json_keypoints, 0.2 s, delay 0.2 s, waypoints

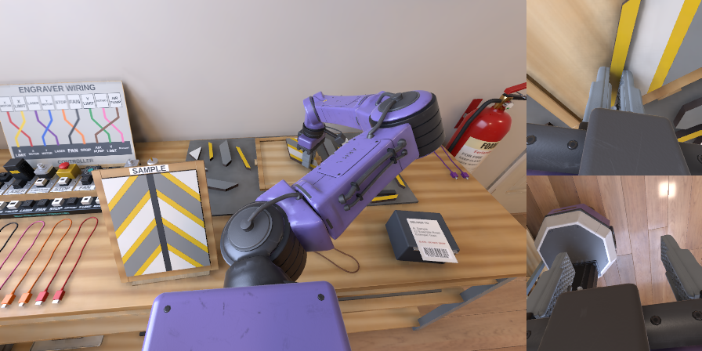R 377 -313 146, 0 0 -100, 0 -100 0, 94. L 256 693 37, 0 0 -100, 70 71 0, 12. Base. Head 86 45. Camera 55 81 594, 5 71 -71, 100 -7 0
{"right": {"points": [376.8, -312.6, 265.9, 376.8, -255.6, 145.9, 376.9, -369.6, 145.9]}, "left": {"points": [255.8, 692.7, 156.9, 267.3, 703.8, 36.9, 245.1, 681.2, 36.9]}, "base": [0.0, 0.0, 0.000], "head": [1.500, 0.785]}

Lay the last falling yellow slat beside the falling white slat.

{"right": {"points": [376.8, -312.2, 265.9, 376.8, -255.2, 145.9, 376.9, -369.2, 146.0]}, "left": {"points": [256.4, 692.6, 158.9, 269.7, 706.4, 38.9, 242.7, 678.6, 38.9]}, "base": [-0.8, 0.0, 0.000]}
